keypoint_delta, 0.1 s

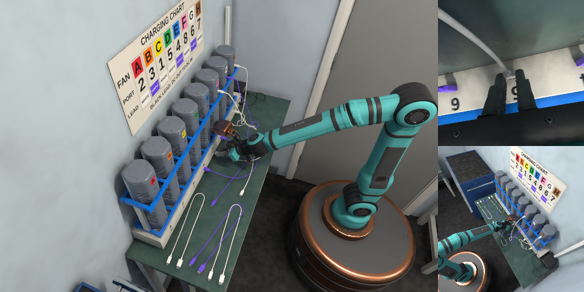R 1 1013 843, -75 59 30, -38 0 -93, 15. Camera 1833, 0 75 66, 100 0 0

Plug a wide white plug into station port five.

R494500503494499486505499513
